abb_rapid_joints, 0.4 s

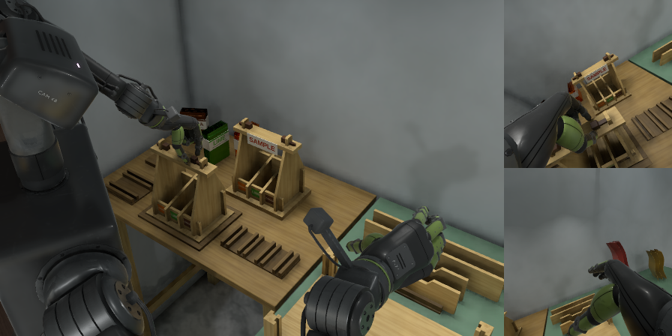R joints 25 58 0 129 -114 53 -117, 474 -209 446, 36 76 -55, 92 -18 35, 96, tips 15 -12 123, 21 106 124, 4 106 125, -13 107 122, -28 104 102. L joints 18 117 -50 136 34 -35 105, 334 417 222, 9 -15 -98, -88 -48 -1, 11, tips 15 -28 124, 15 -66 126, 6 -43 70, -10 -39 64, -22 -39 59. Torso joints 470. Base. Camera 79 -703 1027, 28 75 -60, 93 -37 -4
T_ROB_R: MoveAbsJ [24.6,57.9,0.3,128.8,-113.6,53.4,-116.7], vmax, fine, tool0;
T_ROB_R: g_MoveTo 96.0;
T_ROB_R: Set_thumb [14.9,-12.0,123.1];
T_ROB_R: Set_index [21.1,105.6,124.2];
T_ROB_R: Set_middle [3.9,106.2,125.3];
T_ROB_R: Set_ring [-12.5,106.7,121.6];
T_ROB_R: Set_little [-28.1,104.4,102.2];
T_ROB_L: MoveAbsJ [17.7,117.1,-50.5,136.4,33.6,-34.5,104.8], vmax, fine, tool0;
T_ROB_L: g_MoveTo 11.1;
T_ROB_L: Set_thumb [14.9,-28.4,124.0];
T_ROB_L: Set_index [15.4,-66.1,125.6];
T_ROB_L: Set_middle [6.5,-42.8,70.0];
T_ROB_L: Set_ring [-9.8,-39.3,64.0];
T_ROB_L: Set_little [-21.8,-38.7,58.8];
Set_torso [469.8];
Set_base [0.0,0.0,0.0];

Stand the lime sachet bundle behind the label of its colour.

T_ROB_L: MoveAbsJ [20.8,120.0,-56.0,137.2,30.7,-31.2,106.2], vmax, fine, tool0;
T_ROB_L: g_MoveTo 10.7;
T_ROB_L: Set_thumb [14.7,-28.7,124.0];
T_ROB_L: Set_index [14.7,-66.5,125.0];
T_ROB_L: Set_middle [6.5,-42.7,73.0];
T_ROB_L: Set_ring [-9.8,-40.5,65.8];
T_ROB_L: Set_little [-21.6,-38.8,59.3];
